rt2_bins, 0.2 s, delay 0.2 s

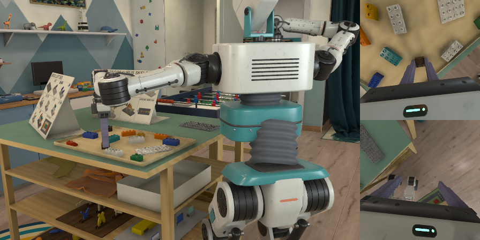R 369 -218 232, 0 0 -100, -2 -100 0, 128. L 222 565 25, 0 0 -100, -100 -6 0, 30. Base. Camera -1087 533 394, 96 -20 -22, -21 -98 -2

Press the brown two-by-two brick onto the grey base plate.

0 128 128 128 128 128 128 0 132 123 147 128 128 128 217 128 128 128
